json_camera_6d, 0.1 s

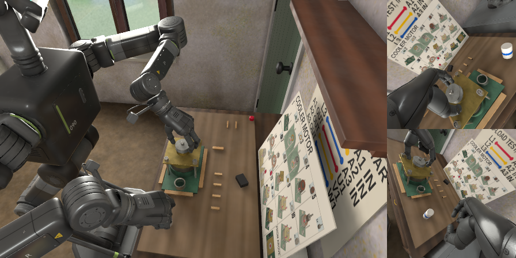R -93 221 606, 3 71 70, 89 -34 31, 9, tips 17 30 106, 18 65 108, 6 43 74, -10 40 66, -21 39 59. L -37 51 822, 10 68 73, -88 -29 38, 57, tips 15 -11 125, 24 -83 125, 6 -82 126, -10 -42 63, -22 -40 57. Base. Camera 744, -3 -71 -70
{"right": {"position": [-0.093, 0.221, 0.606], "rotation": [-0.453, -0.618, 0.642, 0.891, -0.336, 0.306], "gripper": 0.009, "thumb": [0.017, 0.030, 0.106], "index": [0.018, 0.065, 0.108], "middle": [0.006, 0.043, 0.074], "ring": [-0.010, 0.040, 0.066], "little": [-0.021, 0.039, 0.059]}, "left": {"position": [-0.037, 0.051, 0.822], "rotation": [-0.467, 0.678, -0.568, -0.879, -0.286, 0.381], "gripper": 0.057, "thumb": [0.015, -0.011, 0.125], "index": [0.024, -0.083, 0.125], "middle": [0.006, -0.082, 0.126], "ring": [-0.010, -0.042, 0.063], "little": [-0.022, -0.040, 0.057]}, "base": [0.000, 0.000, 0.000]}

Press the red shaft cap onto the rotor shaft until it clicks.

{"right": {"position": [-0.093, 0.221, 0.606], "rotation": [-0.453, -0.618, 0.642, 0.891, -0.336, 0.306], "gripper": 0.009, "thumb": [0.017, 0.030, 0.106], "index": [0.018, 0.065, 0.108], "middle": [0.006, 0.043, 0.074], "ring": [-0.010, 0.040, 0.065], "little": [-0.021, 0.039, 0.059]}, "left": {"position": [-0.038, 0.039, 0.810], "rotation": [-0.467, 0.678, -0.568, -0.879, -0.286, 0.381], "gripper": 0.056, "thumb": [0.015, -0.011, 0.125], "index": [0.024, -0.082, 0.125], "middle": [0.006, -0.083, 0.126], "ring": [-0.010, -0.041, 0.064], "little": [-0.021, -0.039, 0.059]}, "base": [0.000, 0.000, 0.000]}
